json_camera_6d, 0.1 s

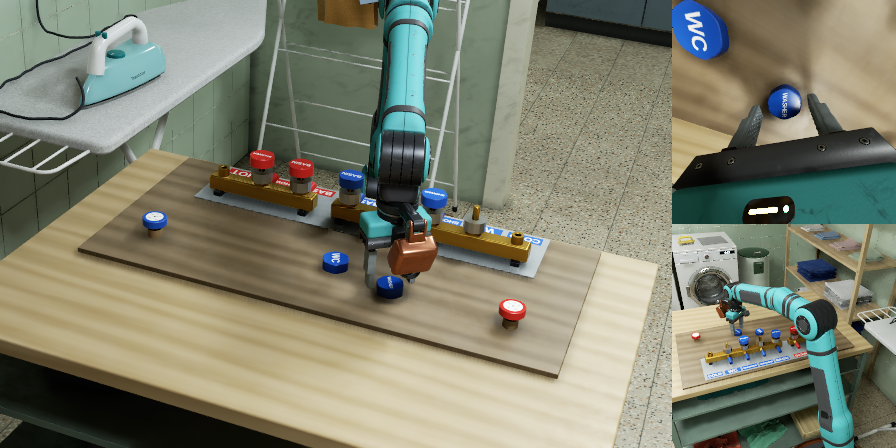R 92 90 1846, -6 87 49, 95 -10 30, 63. Base. Camera 1004, 6 -87 -48
{"arm": {"position": [0.092, 0.090, 1.846], "rotation": [-0.310, -0.479, 0.821, 0.949, -0.104, 0.298], "gripper": 0.063}, "base": [0.000, 0.000, 0.000]}

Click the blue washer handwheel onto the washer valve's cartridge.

{"arm": {"position": [0.092, 0.101, 1.853], "rotation": [-0.310, -0.478, 0.822, 0.949, -0.103, 0.298], "gripper": 0.063}, "base": [0.000, 0.000, 0.000]}
